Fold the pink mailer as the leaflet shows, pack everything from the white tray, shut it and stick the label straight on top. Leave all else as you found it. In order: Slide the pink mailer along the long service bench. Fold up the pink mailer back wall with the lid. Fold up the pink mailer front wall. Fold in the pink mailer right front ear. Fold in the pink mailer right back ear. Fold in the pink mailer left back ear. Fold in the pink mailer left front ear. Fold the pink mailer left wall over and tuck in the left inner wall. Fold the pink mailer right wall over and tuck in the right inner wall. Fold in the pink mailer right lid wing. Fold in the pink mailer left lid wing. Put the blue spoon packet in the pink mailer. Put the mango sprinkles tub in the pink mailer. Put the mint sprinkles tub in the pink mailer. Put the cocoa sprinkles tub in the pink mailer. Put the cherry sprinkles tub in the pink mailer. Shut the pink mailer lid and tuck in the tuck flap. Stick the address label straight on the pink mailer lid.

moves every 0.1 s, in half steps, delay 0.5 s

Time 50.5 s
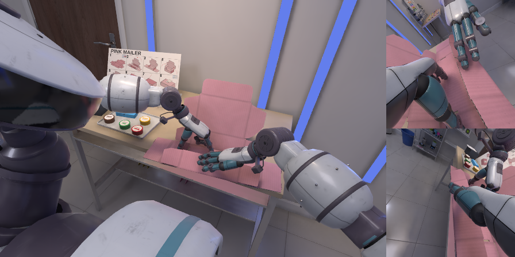C536 R541654388504600497422505563037t573628591i537678619m510693620e610610275 L512658430500600501402500520086t521514652i522370652m508445593e377587422

Rm486493511 Lt508492503i504499500
Rm487491514
R498528508m486489515 Lt509492503
Rm485487517 Lt509492503i504498500
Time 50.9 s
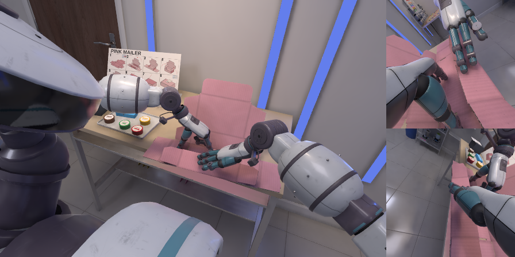C536 R542654390511599494422513562039t573628591i537678619m514697614e610609282 L512658431501600501402501520087t518516651i520372653m508445593e377587422

Rm484485519 Lt510491504
R501532506477508481500m484485518 Lt511491503i504498500
Rm483483519 Li504499500
Rm482482519
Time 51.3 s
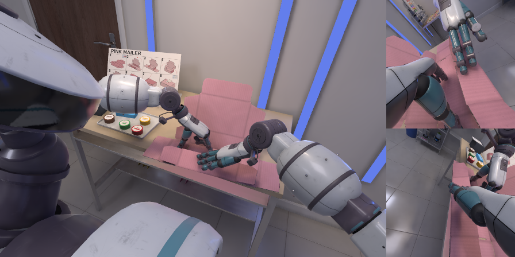C536 R542654391512599494422513561040t573628591i537678619m513698614e609609283 L512658431501600501402501520086t518515651i521372653m508445593e376587422

Rm482481519 Lt510492503
Rm481480520 Lt510492503
Rm480481519
Rm480480519 Lt511492503
